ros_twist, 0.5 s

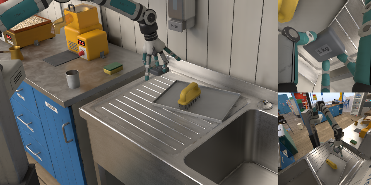R 460 -613 149, 2 -17 -99, 76 64 -10, 59, tips 0 -38 147, 100 -33 140, 19 32 146, -19 32 146, -100 -33 140. Camera -978 -632 836, 87 7 -49, 4 -100 -7

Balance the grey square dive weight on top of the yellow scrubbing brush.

twist: {linear: {x: -0.121, y: -0.192, z: -0.004}, angular: {x: -0.11, y: 0.09, z: 0.44}}
gripper: {position: 0.044}
thumb: {thumb_x: 0.000, thumb_y: 0.000, thumb_z: 0.000}
index: {index_x: 0.000, index_y: 0.000, index_z: 0.000}
middle: {middle_x: 0.005, middle_y: -0.001, middle_z: 0.000}
ring: {ring_x: -0.005, ring_y: -0.003, ring_z: 0.000}
little: {little_x: 0.000, little_y: 0.000, little_z: 0.000}
